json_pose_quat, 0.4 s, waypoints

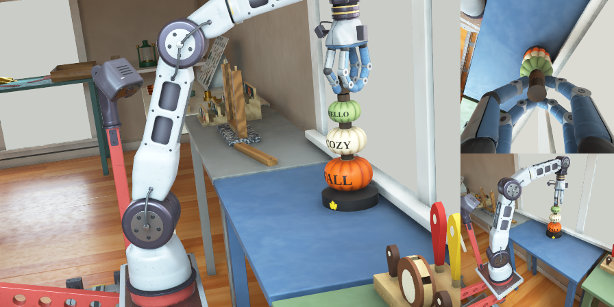R 775 -110 276, 0 1 -100, 87 50 0, 20, tips 19 -18 146, 18 18 146, -18 5 142, -18 -6 142. Camera 315 -1431 512, 13 96 -25, 98 -16 -11
{"arm": {"position": [0.775, -0.110, 0.276], "rotation": [0.004, -0.500, -0.866, -0.002], "gripper": 0.020, "thumb": [0.019, -0.018, 0.146], "index": [0.018, 0.018, 0.146], "middle": [-0.018, 0.005, 0.142], "ring": [-0.018, -0.006, 0.142]}}

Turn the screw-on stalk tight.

{"arm": {"position": [0.757, -0.110, 0.276], "rotation": [0.003, -0.840, -0.542, -0.001], "gripper": 0.005, "thumb": [0.019, 0.005, 0.135], "index": [0.018, -0.016, 0.129], "middle": [-0.018, -0.014, 0.131], "ring": [-0.018, 0.014, 0.131]}}
